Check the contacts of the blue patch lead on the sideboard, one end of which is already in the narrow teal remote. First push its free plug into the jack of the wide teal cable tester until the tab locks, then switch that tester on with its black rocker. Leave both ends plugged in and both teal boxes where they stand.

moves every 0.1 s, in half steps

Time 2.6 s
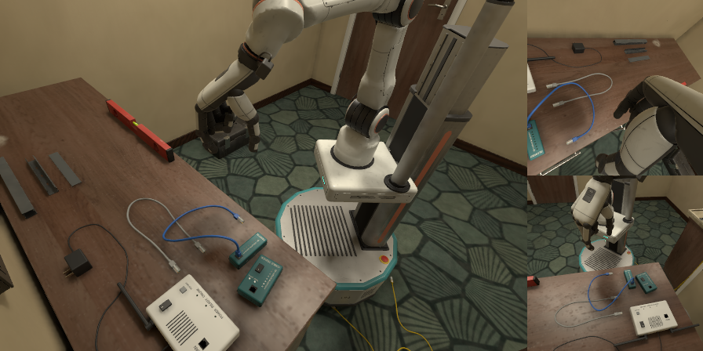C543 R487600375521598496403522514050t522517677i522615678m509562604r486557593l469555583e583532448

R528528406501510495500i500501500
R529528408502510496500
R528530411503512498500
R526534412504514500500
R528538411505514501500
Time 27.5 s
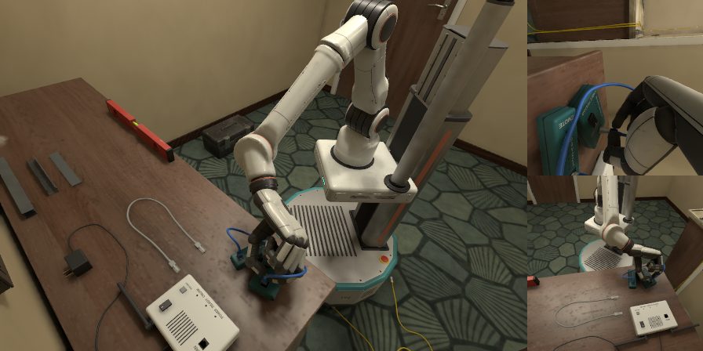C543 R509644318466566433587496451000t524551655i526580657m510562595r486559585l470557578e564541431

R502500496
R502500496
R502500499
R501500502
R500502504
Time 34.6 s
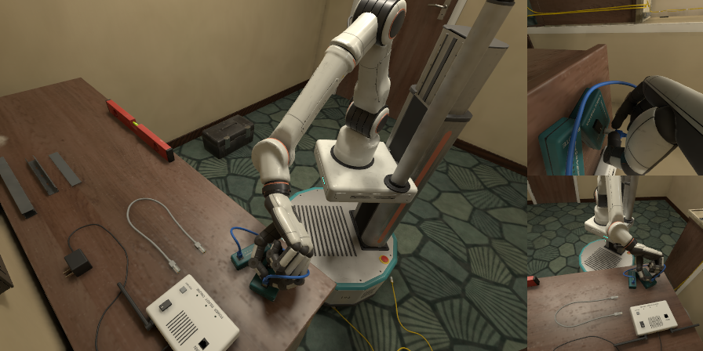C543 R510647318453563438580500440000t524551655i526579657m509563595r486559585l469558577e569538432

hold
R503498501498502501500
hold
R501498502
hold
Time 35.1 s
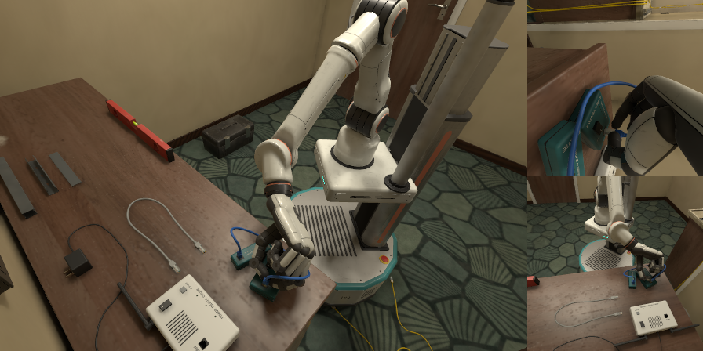C543 R510647318452563439579500438000t524551655i526579657m509563595r486559585l469558577e570538433

hold
hold
R501500502
hold
R501500502
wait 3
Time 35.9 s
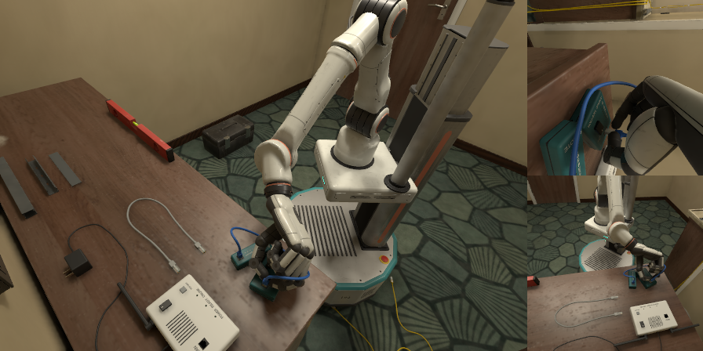C543 R510648318452562438579500438000t524551655i526579657m509563595r486559585l469558577e569538432

R501500502495500499500
R500500504489500497500
R500502507486500497500
R499502505487500498500
R499504503490500499500
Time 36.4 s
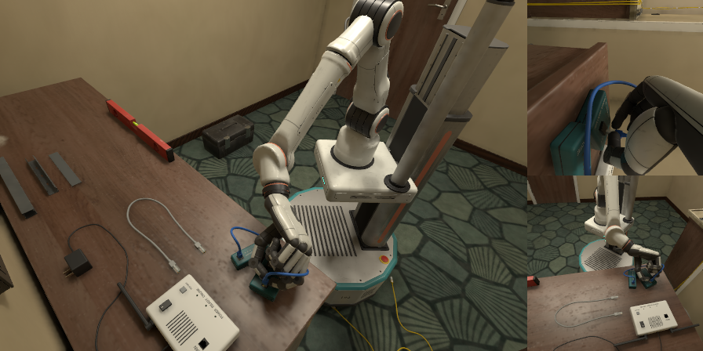C543 R510648318453557433579492439000t524551655i526579657m509563595r486559585l469558577e567539432

R501504502495502499500
R501502502497502499500
R501498502
hold
hold
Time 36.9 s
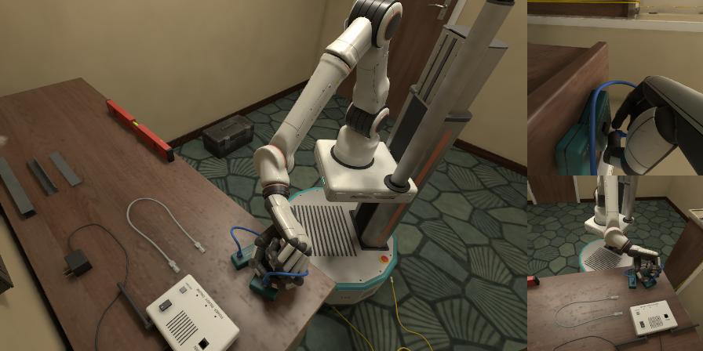C543 R510649318453556432578491438000t524551655i526579657m509563595r486559585l469558577e566540431

Ri500497498m500500501r500500501l501500501
Rt501501499i500502499m500500503r500499503l501499503
Rt501497499i499506499m500502505l501498504
Rt501496500i499507500m500502505r500500503l501498505
Ri499505500m500500503r500500503
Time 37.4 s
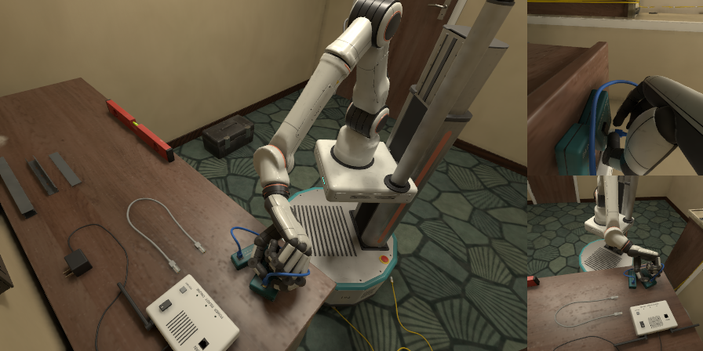C543 R510648318453556432578491438006t525548655i525585657m509564601r486558589l470555582e566540431

Rm500500503r500500503l500500503
Rm500500502r499500504l500500502
Rm500499502r499500504
R501492502493498504500r500499504
R500480500484494512500m500499502r500499503
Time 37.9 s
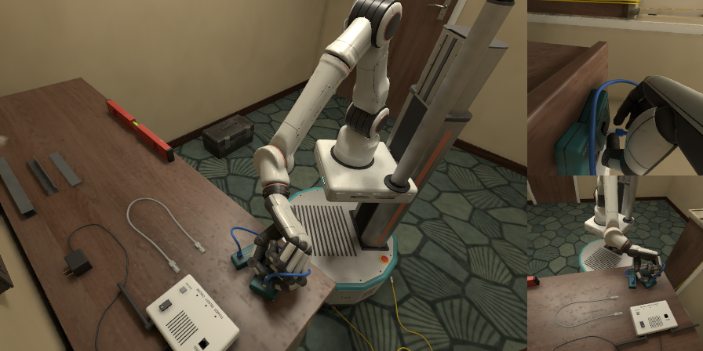C543 R510647318452553429579491440007t525547655i525587657m509563604r486557595l470555584e566540432

R495474496481492519500m500499502r500499501
R492478491477492521500r500500499
R492488491481494516500
hold
R500496500r500500499
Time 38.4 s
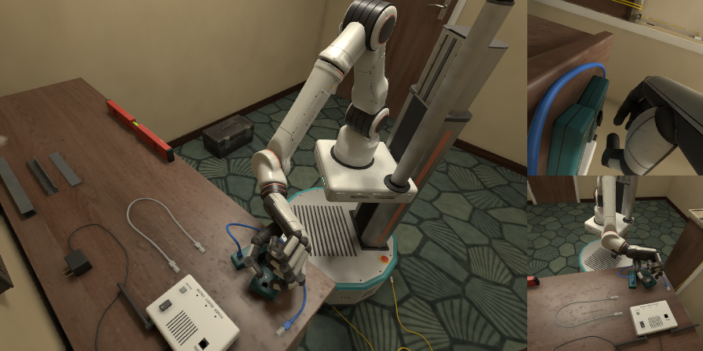C543 R508643315451536421583493445006t525547655i525587657m509562605r486557595l470555584e563541430

hold
hold
hold
hold
hold
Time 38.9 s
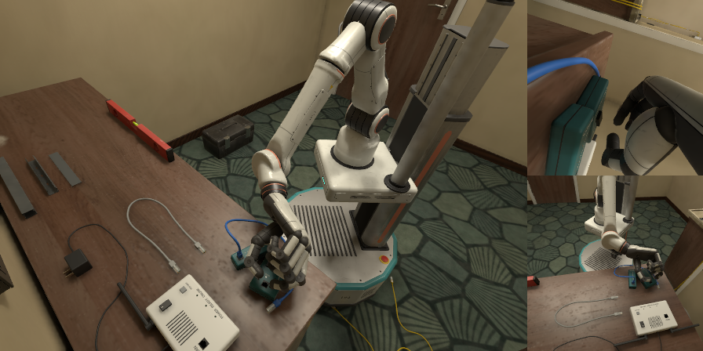C543 R508643315450536421583493445006t525547655i525587657m509562605r486557594l470555584e564541430

R501470502t499496500i499504500
R503446501499498503500
R504450500501488509500t500497500
R503472498504476514500
R499482498504470519500
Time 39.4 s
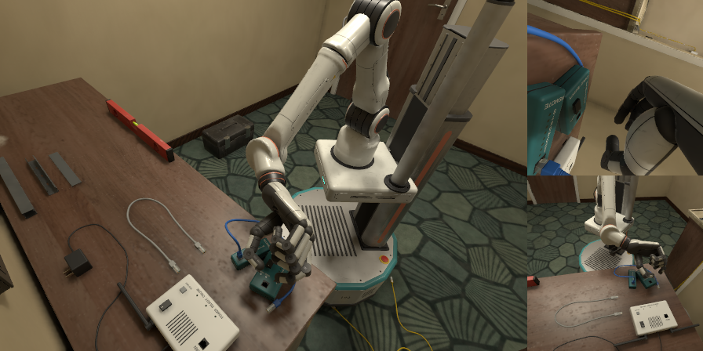C543 R509633315456534417588499453012t524543655i524591657m509562605r486557594l470555584e566539433

R499486498504466519500
R502490499504466519500
R502490499504468519500
R501492497504468519500
R501492497505468520500
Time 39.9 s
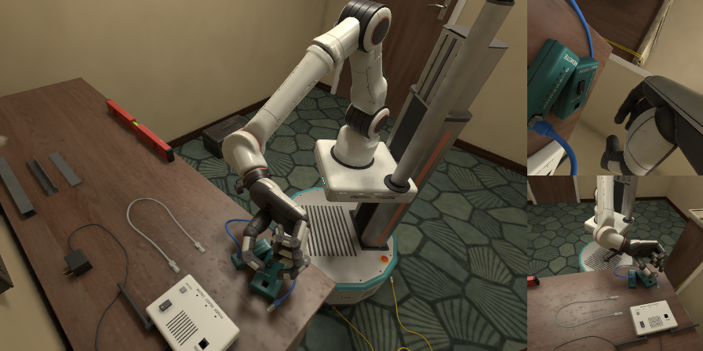C543 R510630313477531408597517482012t524543655i524591657m509562605r486557594l470555584e561542431

R501494497505468520500
R502492496504468519500
R502494496504468519500
R502494496505468520500
R502498496504468519500
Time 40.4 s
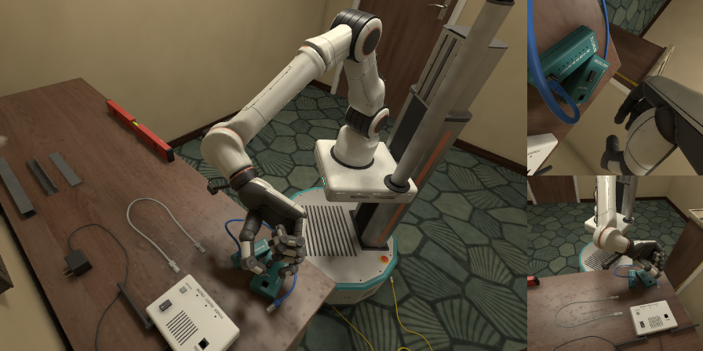C543 R512629312500533406592536513012t524543655i524591657m509562605r486557594l470555584e555547426

R502498496504468519500
R503498493505470520500
R505496492505470520500
R504498495505470520500
R504500495505470520500
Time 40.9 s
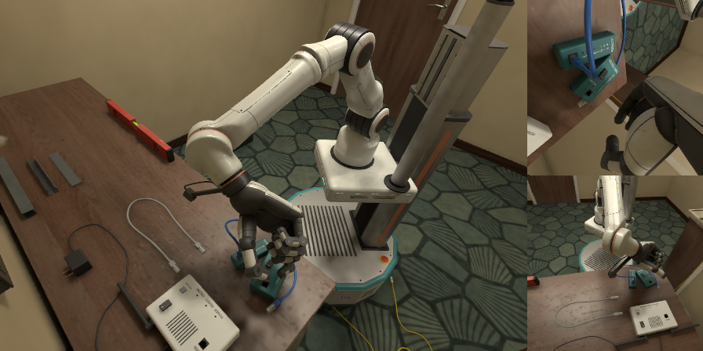C543 R513629311522540411576551541012t524543655i524591657m509562605r486557594l470555584e552553420

R505500492507470519500
R505500492507470519500
R504500495506470522500
R506502494506470522500
R505502492506470522500
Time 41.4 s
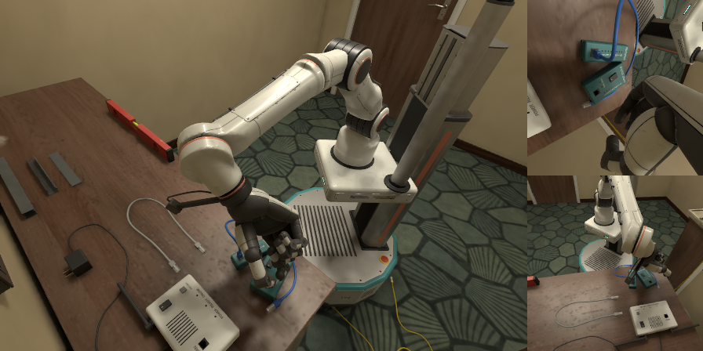C543 R515631310539552424546560565012t524543655i524591657m509562605r486557594l470555584e550559412

R505502492506470522500
R506502494508472521500
R506502494508472521500
R505504492506472522500
R505504492507472524500
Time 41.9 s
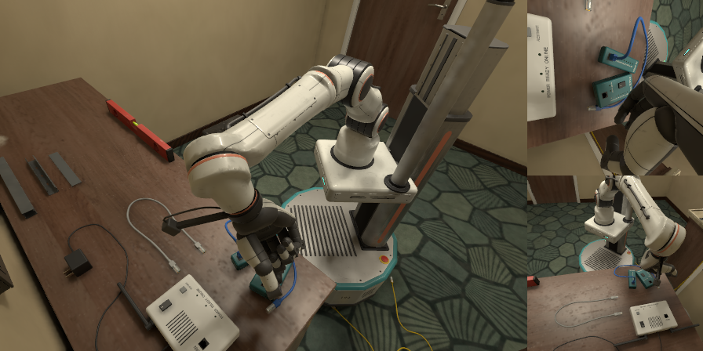C543 R516633308546565440513562578012t524543655i524591657m509562605r486557594l470555584e551566404

R508504493507472524500
R506504494507472524500
R506506494510472524500
R506506494510474524500
R506508494508474525500
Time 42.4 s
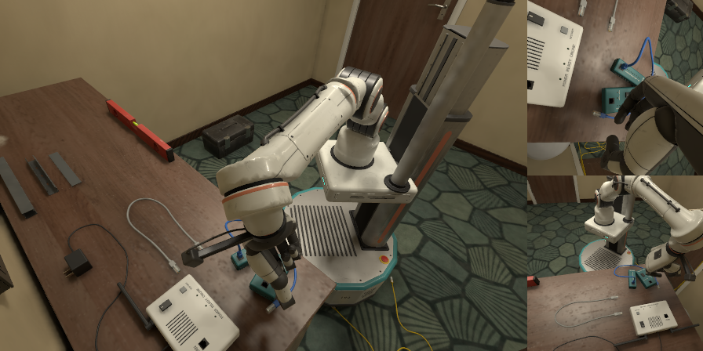C543 R517636307544580459478554581012t524543655i524591657m509562605r486557594l470555584e556569397

R507506496508474525500
R507506496509476527500
R506508494509476527500
R506510494509476527500
R505510497508476528500
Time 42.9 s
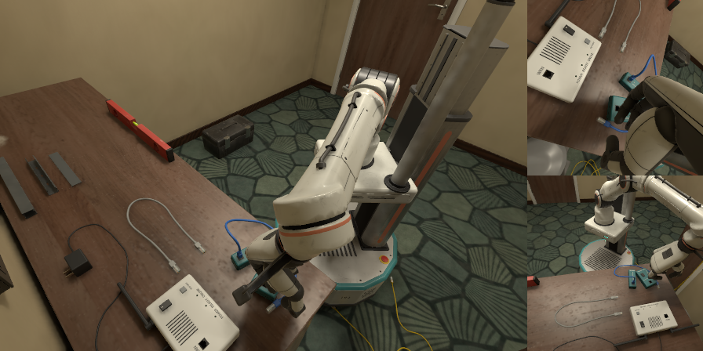C543 R517639307530592476447538576012t524543655i524591657m509562605r486557594l470555584e564568394

R505510497508478528500
R505510497509478530500
R505512497510478532500
R504510500507480531500
R504512500509482530500
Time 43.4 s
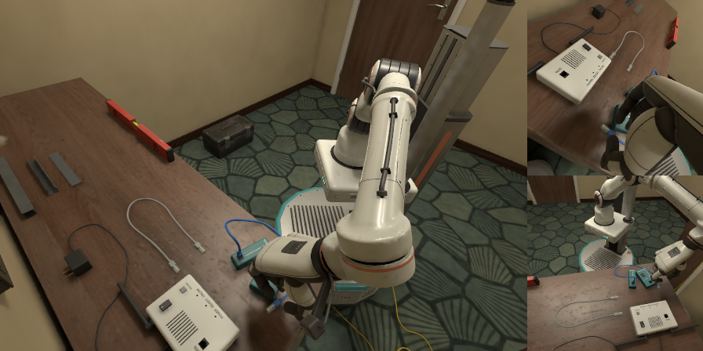C543 R517643306507599487424514564012t524543655i524591657m509562605r486557594l470555584e573562394

R504512500508484528500
R504516500505488520500
R503514501502492515500
R501508502
R501502502501498502500
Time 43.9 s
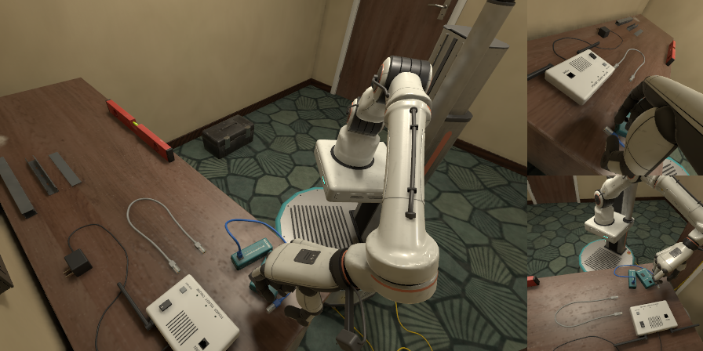C543 R517647306494599491418500557012t524543655i524591657m509562605r486557594l470555584e578560395

hold
hold
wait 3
R499498505
hold
R499498503
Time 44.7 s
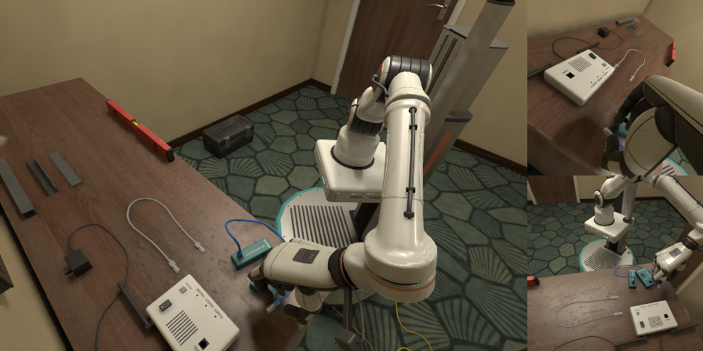C543 R516647307494599492418500557012t524543655i524591657m509562605r486557594l470555584e578560395

hold
hold
R498504504
R492512507503500498500
R489522509507498496500
R489526509509496495500
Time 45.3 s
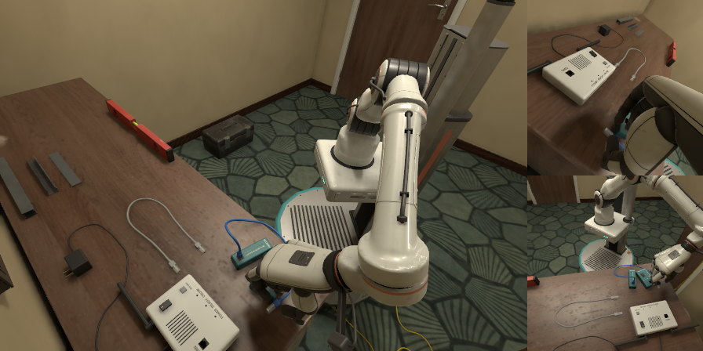C543 R515650308496600494417500556012t524543655i524591657m509562605r486557594l470555584e577562394

R492528507506496494500
R498526504504498495500
R499520503
R502516503
R502512503
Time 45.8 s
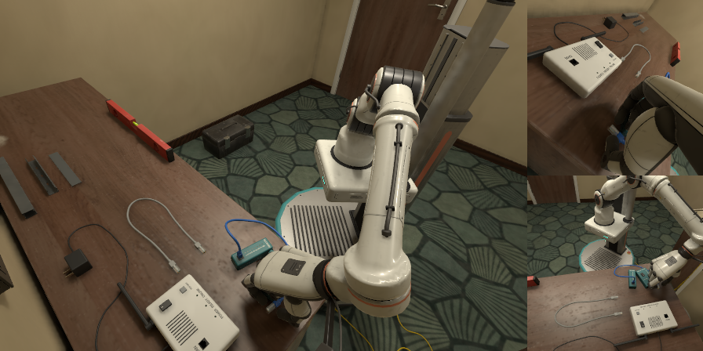C543 R514657309499600498416500555012t524543655i524591657m509562605r486557594l470555584e575565392

R501508502
hold
hold
R504498500t500505500i500497500
R508498498t500507500i501495500
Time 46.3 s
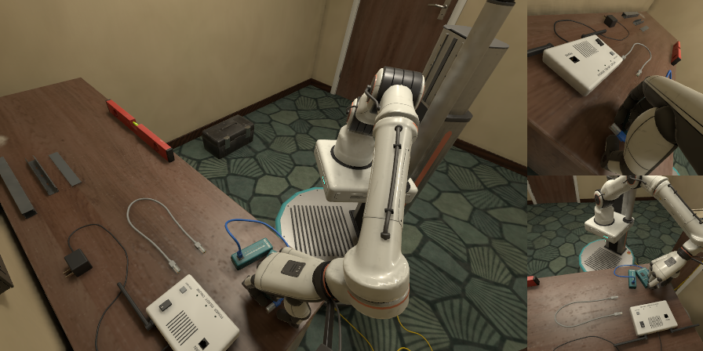C543 R514658309499600498416500555011t525544655i525590657m509562606r486557594l470555584e575565391

Ri501495500
Ri501495500
Ri500495500
Rt500502500i500495500
Rt500503500i501494500
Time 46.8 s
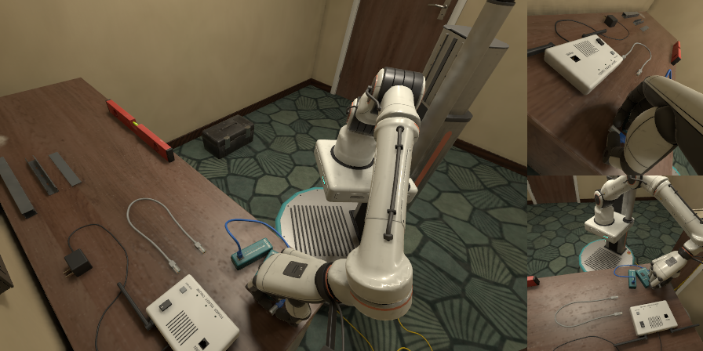C543 R515658308499600498416500555000t525550655i526582657m509562605r486557594l470555584e576566391

Rt500504500i501494500
Rt500500499i500499499
Rt500503497i500497497m500500497r500501497l500501498
Rm500499495r500500496l501501496
Rt501504498i501496498r500500496
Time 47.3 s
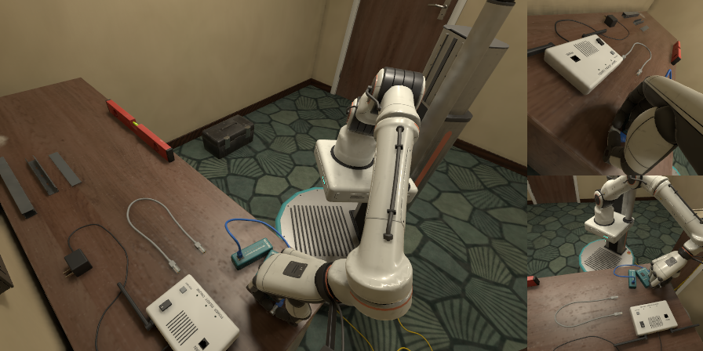C543 R515658308499600498416500555000t524551654i526579656m509562603r486557591l470556582e576566391

Rm500500495r500500496l501501496
Rm500500495r500500496l501501497
Ri500497499m500500496r500501496l500501497
R501498502m500500496r500501496l500501497
R503492501
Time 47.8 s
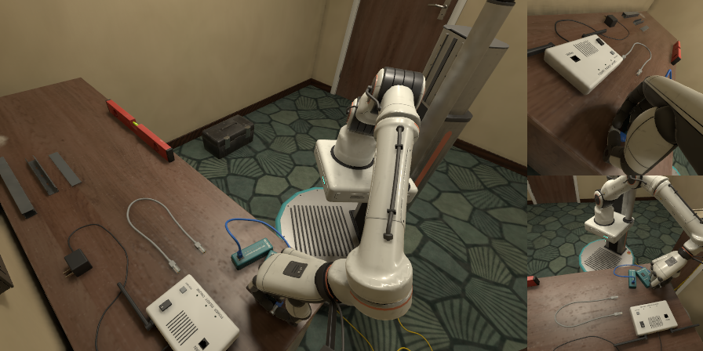C543 R515658308499600498416500555000t525551654i526579656m509561595r486558585l470558576e576565391

R503484501500498500500m500501497r500501497l500501498
R504474500500496500500
R508468502500494500500t500504499m500502498r499502498
R512466509500488500500
R516468516500480500500
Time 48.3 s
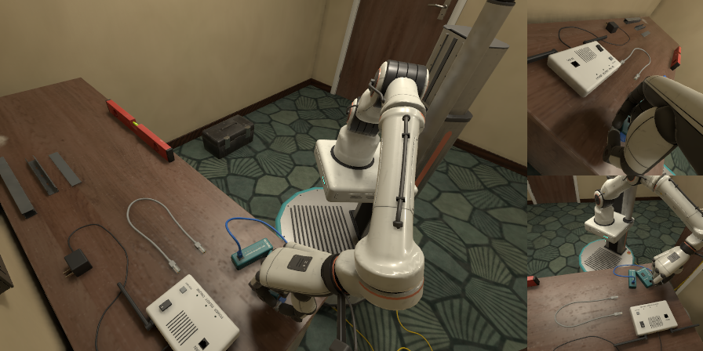C543 R516652308499600498414500551000t525552654i526579657m509563592r486559582l469559574e577561394

R520474521501472502500
R522482529501468502500
R527486545500468500500
R531488559500468500500
R526492566500468500500
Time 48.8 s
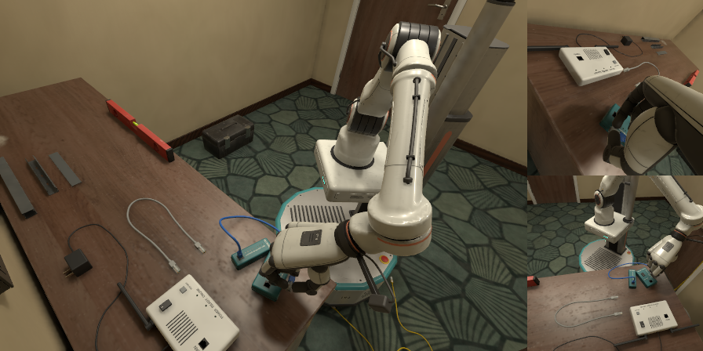C543 R523647318499600498403500522000t525552655i526579657m509564592r485560582l469559574e583545411

R516496570500470500500
R505496571500472500500
R497496572502474499500
R484498570502474499500
R473500568500474500500
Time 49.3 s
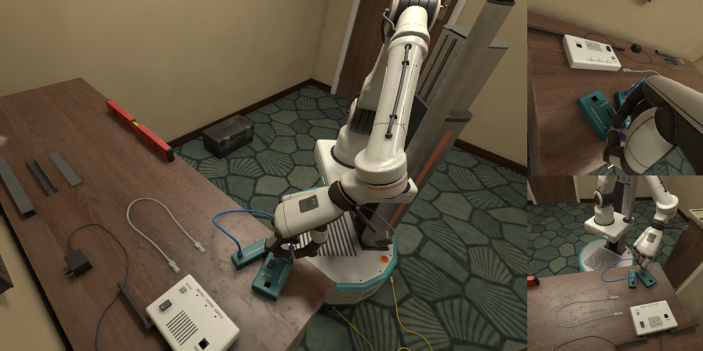C543 R524646337500600498400500495000t525552655i526579657m509564592r485560582l469559574e587535433

R466498564500474500500
R460498561500474500500
R452500557501472502500
R448500550501472502500
R445500545500474500500
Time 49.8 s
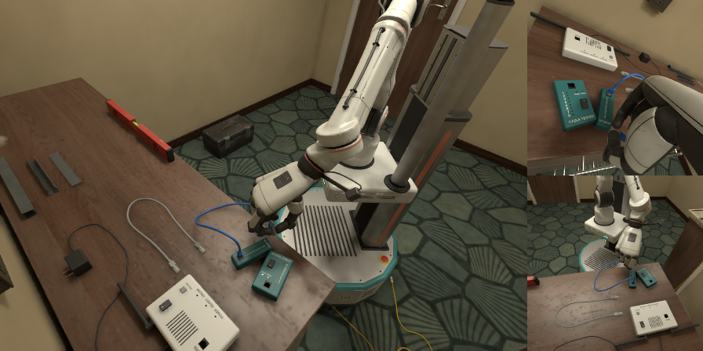C543 R513647353501600498405500468000t525552655i526579657m509564592r485560582l469559574e588531447

R443502541500474500500
R447506536501476502500
R453512531499478503500
R462520523499484503500
R472526515501488502500
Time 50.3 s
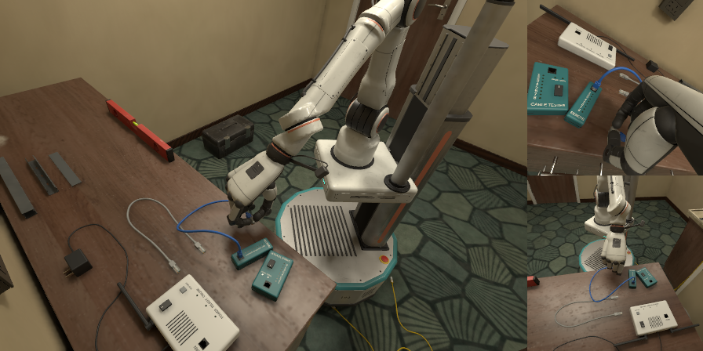C543 R499650362501600498414500448000t525552655i526579657m509564592r485560582l469559574e585531448

R485528509
R494528506498498501500
R499522503
R499514503
R499506503
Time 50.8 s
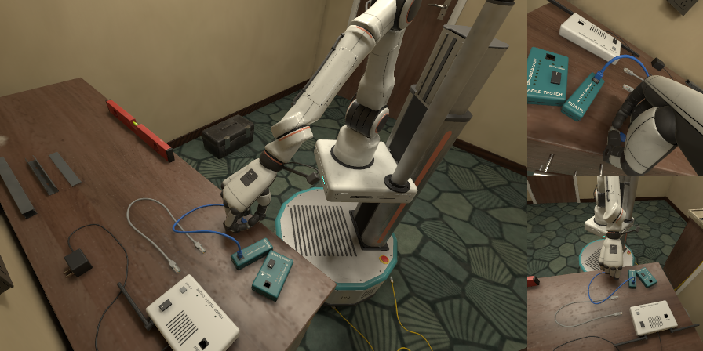C543 R497657363501600498416500445000t525552655i526579657m509564592r485560582l469559574e581532445

hold
hold
Rt500503499
Rt500501500i500499500
R501500502t500499500i500501500
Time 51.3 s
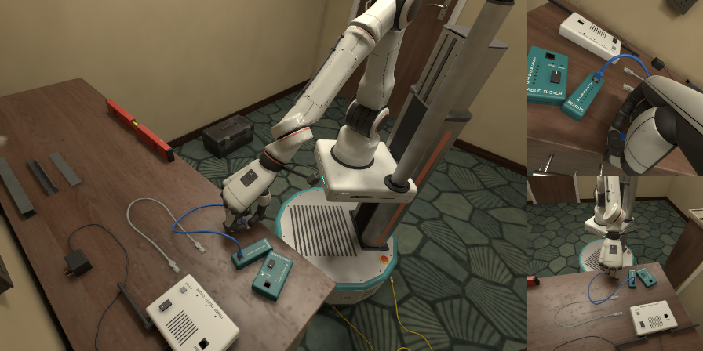C543 R497657363501600498416500446000t525552655i526579657m509564592r485560582l469559574e581532445

Rt500498500i500502500
Rt500497500i500502500
R501498502t500497500i499503500
Rt500495500i499506500m500499502r500499502l500499502
Rt500494500i499508500m500499507r500500504
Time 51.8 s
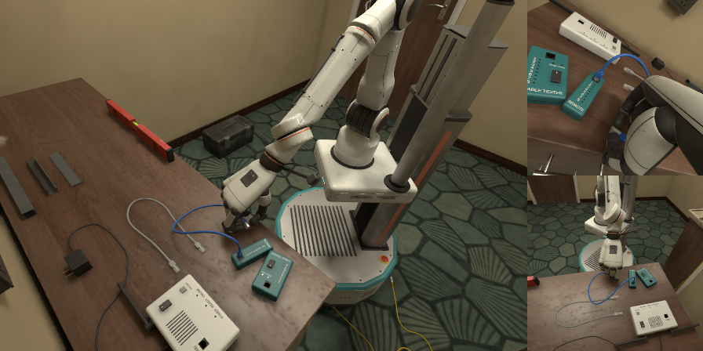C543 R497658363501600498416500446007t525547655i525586657m509563593r486559583l469558576e581532445

Rm500499510r500499505l501497505
Rm500500508r500500505l501498505
Rm500500503r500501505l500500502
Rm499500503r500500503l501500502
Rr500500503l501499503
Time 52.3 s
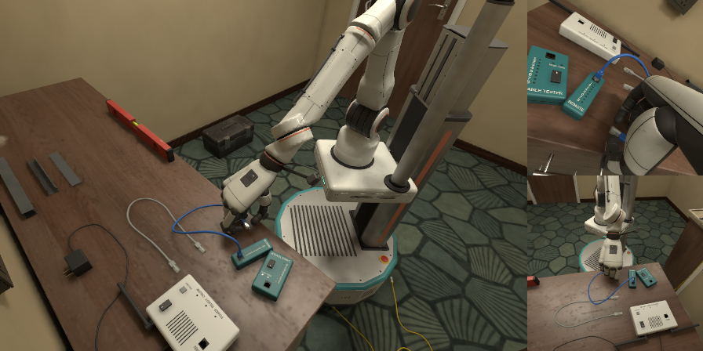C543 R497658363501600498416500446012t525543655i525590657m509562603r486559591l469556581e581532445

Rm500500503r500499502l501499504
Rr500499502
hold
Rr500499501
Rr500499501
R499496503501500497500
R499494505499500494500
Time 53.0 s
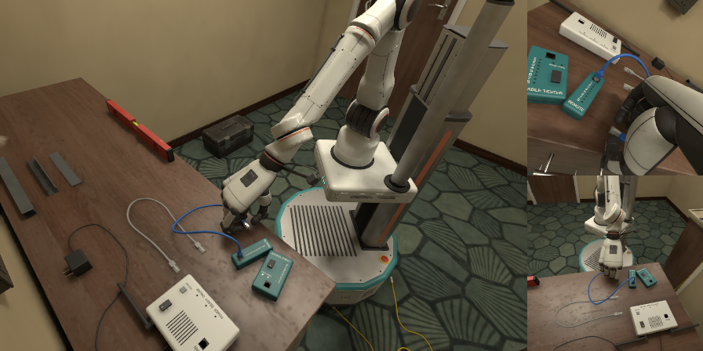C543 R497657363502600499416501445012t525543655i525590657m509562605r486557594l470555584e581532445

R497492507496502489500
R497490507493502485500
R497492507491502482500
R496494509489502481500
R495496510486504480500
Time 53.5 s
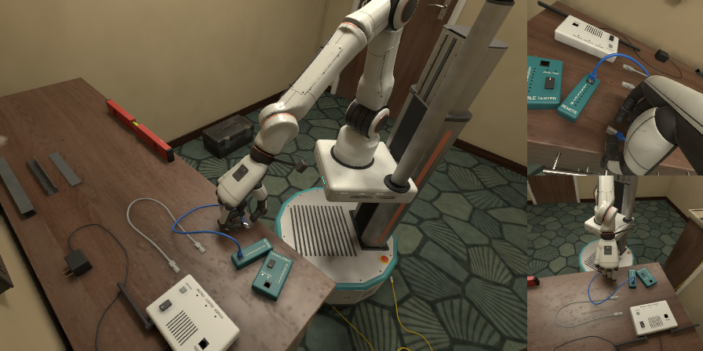C543 R497656364516598492416509447012t525543655i525590657m509562605r486557594l470555584e579533445

R496498512483504483500
R496500512480504486500
R497502511479504489500
R497502511480504493500
R496502509480504498500
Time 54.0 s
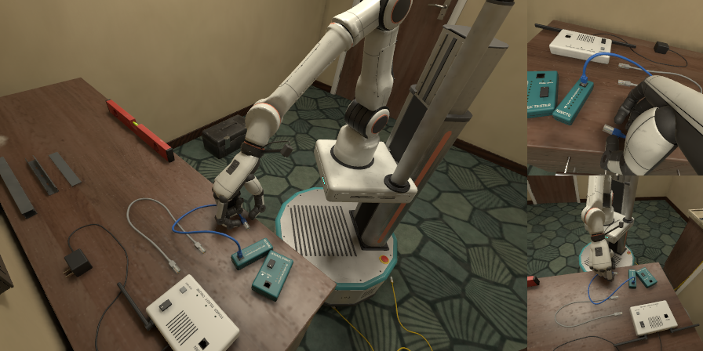C543 R496656365527593474415510448012t525543655i525590657m509562605r486557594l470555584e576533447

R496502509478504499500
R498504508479504501500
R500504507482502501500
R499502505487502501500
R499500505491502501500
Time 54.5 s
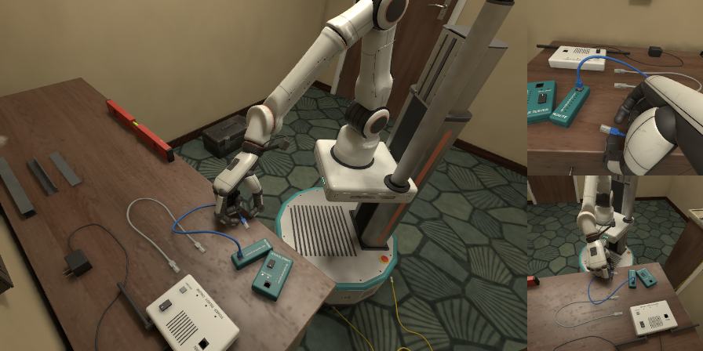C543 R495657366525587458414501450012t525543655i525590657m509562605r486557594l470555584e574533448

hold
hold
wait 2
R503498501
hold
R503498501
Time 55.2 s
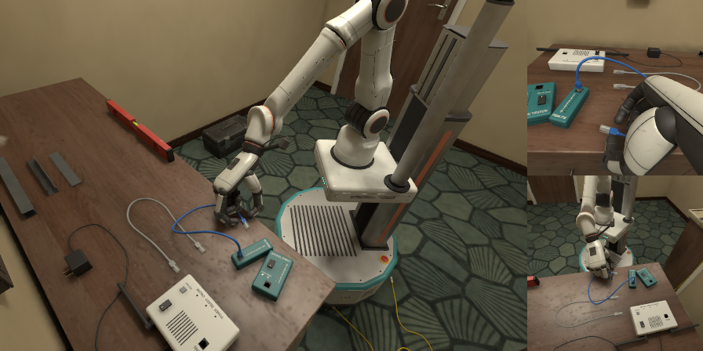C543 R495657366525587456413500450012t525543655i525590657m509562605r486557594l470555584e574533448

hold
hold
hold
R502502499
R502504499
R503504501
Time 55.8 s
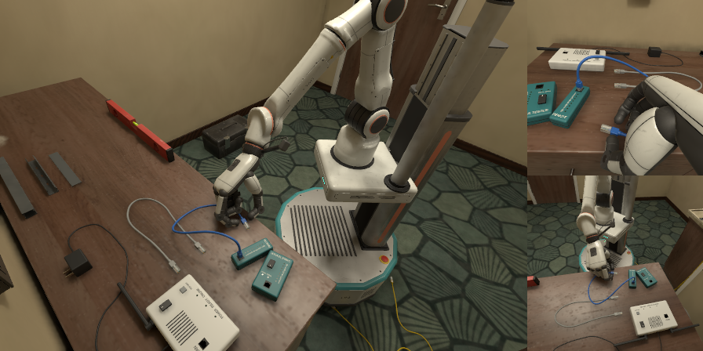C543 R495657366525587457413500450012t525543655i525590657m509562605r486557594l470555584e573534448

R501502502
hold
R501500502
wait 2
Rt500505500i501495500
hold
R501500502i500495500
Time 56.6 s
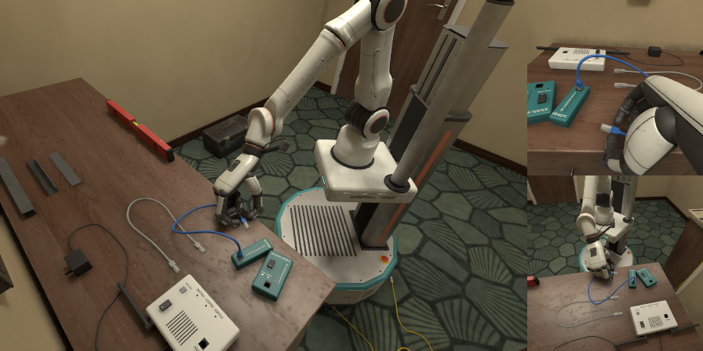C543 R495658366525587457413500450006t525547654i526586657m509562605r486557594l470555584e573534448

Rt499502500i500495500
Rt499502500i500495500
Rt499503500i500495500
Rt499503500i500495500
Rt499499500i500499499
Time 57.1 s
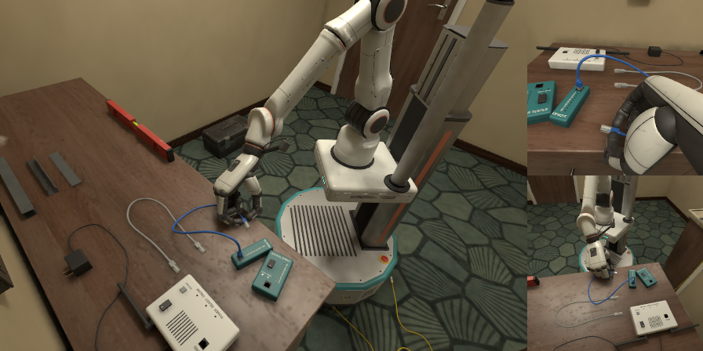C543 R495658366525587456413500450001t525549655i526580657m509562605r486557594l470555584e573534448

Rt500501499i501498498m500500499r500500498l500501499
Rt500503499i501497498m500499495r500500496l501501496
R501500502t500503499r500500496
Ri500497499m500500495r500500496l501501496
Rt500503499m500500495r500500496l501501497
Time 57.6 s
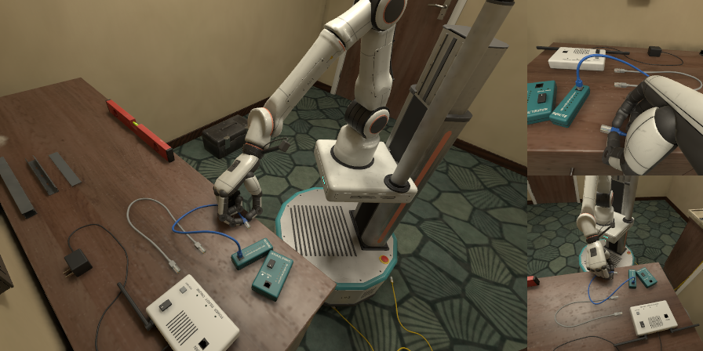C543 R495658366525587457413500450000t525550654i526580656m509561600r486557589l470556580e573534448

Ri500496499m500500496r500501496l500501497
Rm500500496r500501496l500501497
R501494502t500505499i501495498m500500496r500501496l500501497
R501486502t500506498m500500496r500501496l500501497
R502476503501502497500m500501497l500501497
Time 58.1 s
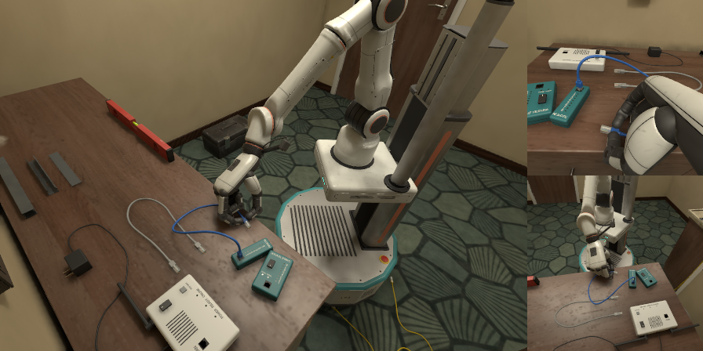C543 R495657366525587457413500450000t525550654i526579657m509562593r486558583l469558575e574534448

R503468505501504495500t500504499i500497499m500502498r499502498
R503462505499506491500t500503499m500501500r499502500l501500500
R504460507500508488500t501504499i501496498l501499501
R505456509501510486500
R507450508502514480500t501505498i501495497m500501499r500501499l500500499
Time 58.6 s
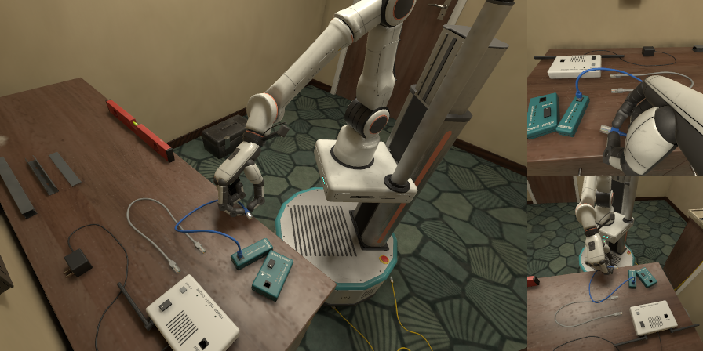C543 R497647367530584455410508456000t525550655i526579657m509563591r486560582l469558574e580532451

R508450505503518477500t501506497i501494497r500501498l500501499
R510452501501522478500m500501498l500501499
R513454490499524479500
R513460476501526483500r500500499
R512468462500528484500
